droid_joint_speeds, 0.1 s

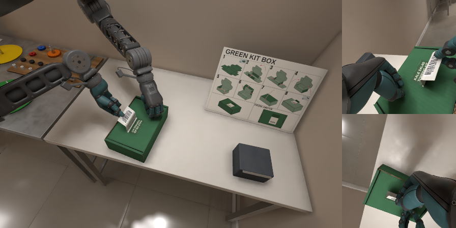R joints -17 6 -62 109 139 83 79, 263 15 943, 90 -22 -37, -33 18 -92, 0, tips 16 48 122, 17 60 125, 7 45 63, -11 43 56. L joints -12 28 -33 112 21 -49 -2, 349 86 891, -3 -5 -100, -77 64 -1, 6, tips 15 -36 124, 21 -57 125, 4 -57 124, -13 -58 122. Torso joints 554. Base. Camera 501 -321 1455, -9 60 -79, 97 24 7

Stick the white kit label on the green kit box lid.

[0.00, -0.02, -0.01, 0.01, -0.01, 0.03, -0.01, 0.99, 0.000, 0.000, 0.000, 0.000, 0.000, 0.000, 0.000, 0.000, 0.000, 0.000, 0.000, 0.000, 0.00, 0.00, 0.00, 0.01, 0.00, -0.01, 0.00, 0.92, 0.000, 0.000, 0.000, 0.000, 0.000, 0.000, 0.000, 0.000, 0.000, 0.000, 0.000, 0.000, -0.002, 0.000, 0.000, 0.00]
